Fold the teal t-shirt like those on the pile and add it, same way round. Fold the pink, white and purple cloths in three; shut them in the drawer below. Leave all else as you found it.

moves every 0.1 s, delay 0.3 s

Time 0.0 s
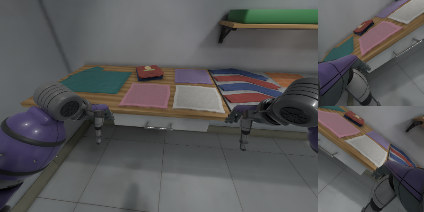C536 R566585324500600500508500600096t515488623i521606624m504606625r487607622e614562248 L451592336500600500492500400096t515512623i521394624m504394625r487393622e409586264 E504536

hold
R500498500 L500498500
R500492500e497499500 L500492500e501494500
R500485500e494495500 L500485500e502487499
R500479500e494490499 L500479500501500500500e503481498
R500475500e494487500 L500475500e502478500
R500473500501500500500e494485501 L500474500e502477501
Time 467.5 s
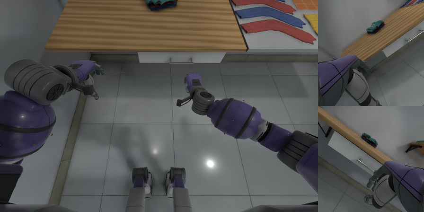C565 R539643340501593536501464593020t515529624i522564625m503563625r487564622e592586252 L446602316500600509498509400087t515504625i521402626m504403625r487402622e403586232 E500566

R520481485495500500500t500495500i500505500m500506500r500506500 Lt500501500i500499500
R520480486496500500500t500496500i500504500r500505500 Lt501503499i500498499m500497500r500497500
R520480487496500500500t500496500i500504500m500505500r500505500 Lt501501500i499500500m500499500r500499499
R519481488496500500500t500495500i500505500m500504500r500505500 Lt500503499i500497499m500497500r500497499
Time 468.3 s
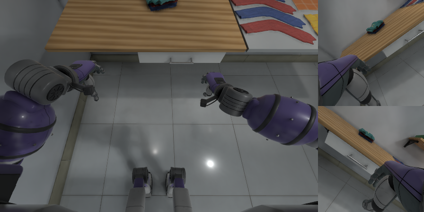C565 R555627326501597524501476597044t515518624i521577626m504576625r487577622e612569246 L446602316500600509498509400096t515509624i521397625m504397625r487396621e403586232 E500566

R504496498t500484500i500516500m500516500r500516500 Li500499500
Rt501485501i500517500m500517500r500516500 Lt500501500
R500500500t501486499m500516500r500515500
Rt500490498i500507499
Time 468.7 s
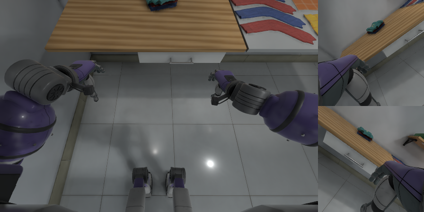C565 R560622324501598521501479598067t515506624i521588626m504588625r487589622e617561243 L446602316500600509498509400096t515512623i521395624m504394625r487393621e403586232 E500566

Ri500504499
hold
Rt500499500
hold
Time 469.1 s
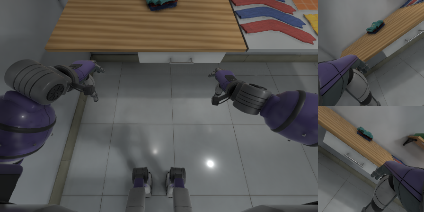C565 R561622324501598521501479598096t515489623i521604625m504606625r487606622e617560243 L446602316500600509498509400096t515513623i521394624m504394625r487393621e403586232 E500566

hold
E500490
E500466
E500436
E500417
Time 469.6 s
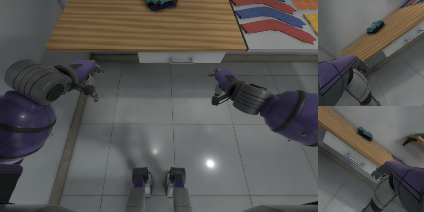C565 R561622324501598521501479598096t515487623i521606624m504606625r487606622e617561243 L446602316500600509498509400096t515512623i521394624m504394625r487393621e403586232 E500566

E500420
E500443
hold
hold
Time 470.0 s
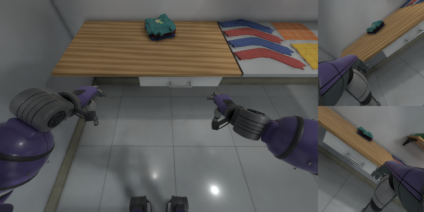C554 R561626321501598521501479598096t515488623i521606624m504606625r487606622e617564240 L446606313500600509498509400096t515512623i521394624m504394625r487393621e403590229 E500554

hold
hold
hold
hold
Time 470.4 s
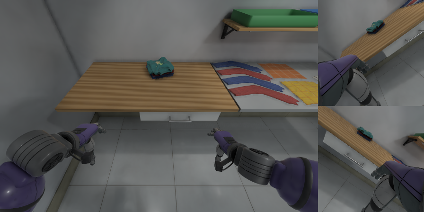C543 R560630319501598521501479598096t515488623i521606624m504606625r487606622e617568238 L446610311500600509498509400096t515512623i521394624m504394625r487393621e403594227 E500543

R498494500499499500500t500501500i500499500m500498500r500499500 L504497502t500498501i500501501m500501500r500501500
R497487501498497500500t500505501i500497501r500498500 L508494503499499500500t500497501i500503501m500503500r500503500
R496482502497495500500t500502501i500499501 L512492505t500494502m500502500
R495479502496494499500t500502501i500498501 L514490506498499499500t500490502i500504501m500502500r500503500
R494477502496494499500r500499500 L515489506498499500500t500498501i500502501
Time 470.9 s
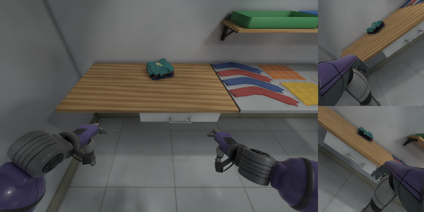C543 R560628319500598520500480598096t515489623i521604625m504605625r487606622e617568238 L447609311500600509498509400096t515511623i521395625m504395625r487394621e404594228 E500543

R493475502496493499500t500503500m500497500 L516488506498498500500i500502500m500503500r500502500
R493474502496493500500t500504501m500499500r500497499 L518488507t499500500i500502500m500501500
R493473503495493500500t500509502i500497501m500498500r500496500 L518487508498498500500t500493501i500504501m500502500r500503500
R493472503495492499500t500501500i500497500m500496500e502486511 L518487507t500501500i500499500m500501500
